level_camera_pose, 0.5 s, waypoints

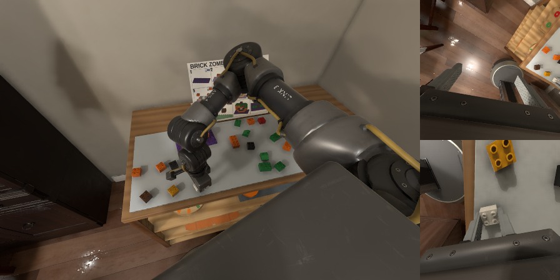R -44 591 268, 0 100 0, -54 0 84, 31. L -573 244 105, 0 100 0, 87 0 50, 110. Base. Head -30 50. Camera 619, 0 77 64, 100 0 0
R489648317500600500446500584031 L357561276500600500587500550110 B500500500 E500500

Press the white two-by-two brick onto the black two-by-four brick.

R487637339500600500446500584000
